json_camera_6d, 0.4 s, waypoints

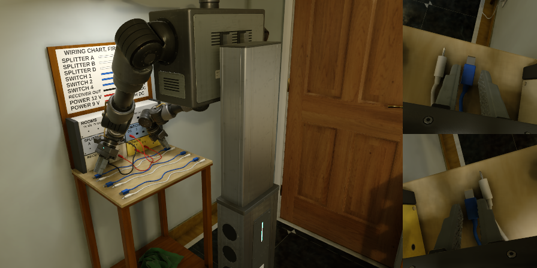R -197 62 1650, 39 69 61, 68 23 -69, 21. L -474 170 1382, -36 92 -11, -73 -21 65, 25. Base. Camera 656, -3 -94 -35
{"right": {"position": [-0.197, 0.062, 1.650], "rotation": [0.617, -0.690, 0.379, 0.684, 0.231, -0.692], "gripper": 0.021}, "left": {"position": [-0.474, 0.170, 1.382], "rotation": [-0.573, -0.316, -0.756, -0.734, -0.213, 0.645], "gripper": 0.025}, "base": [0.000, 0.000, 0.000]}

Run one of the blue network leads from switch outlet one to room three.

{"right": {"position": [-0.196, 0.075, 1.656], "rotation": [0.618, -0.689, 0.378, 0.683, 0.232, -0.693], "gripper": 0.021}, "left": {"position": [-0.474, 0.183, 1.386], "rotation": [-0.573, -0.316, -0.756, -0.734, -0.212, 0.645], "gripper": 0.025}, "base": [0.000, 0.000, 0.000]}
